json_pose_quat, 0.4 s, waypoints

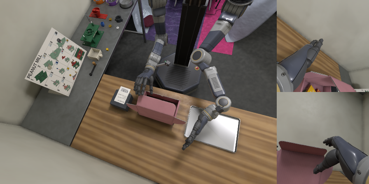R 632 -106 244, 89 25 -37, 43 -27 86, 96, tips 15 -12 123, 21 105 124, 3 106 125, -12 107 121, -28 103 103. L 751 104 224, 26 -96 -12, -93 -28 22, 30, tips 56 -104 74, 26 -143 96, 4 -154 102, -18 -145 97, -40 -123 85. Base. Camera 886 52 1008, -30 -25 -92, -33 93 -14
{"right": {"position": [0.632, -0.106, 0.244], "rotation": [0.247, 0.620, 0.549, 0.502], "gripper": 0.096, "thumb": [0.015, -0.012, 0.123], "index": [0.021, 0.105, 0.124], "middle": [0.003, 0.106, 0.125], "ring": [-0.012, 0.107, 0.121], "little": [-0.028, 0.103, 0.103]}, "left": {"position": [0.751, 0.104, 0.224], "rotation": [0.460, 0.642, -0.384, 0.477], "gripper": 0.030, "thumb": [0.056, -0.104, 0.074], "index": [0.026, -0.143, 0.096], "middle": [0.004, -0.154, 0.102], "ring": [-0.018, -0.145, 0.097], "little": [-0.040, -0.123, 0.085]}, "base": [0.000, 0.000, 0.000]}

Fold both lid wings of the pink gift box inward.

{"right": {"position": [0.643, -0.141, 0.242], "rotation": [0.087, 0.659, 0.538, 0.518], "index": [0.021, 0.106, 0.124], "middle": [0.004, 0.106, 0.125], "ring": [-0.012, 0.106, 0.121], "little": [-0.028, 0.104, 0.103]}, "left": {"position": [0.752, 0.104, 0.224], "thumb": [0.056, -0.103, 0.075], "middle": [0.004, -0.153, 0.102], "ring": [-0.018, -0.144, 0.098]}}
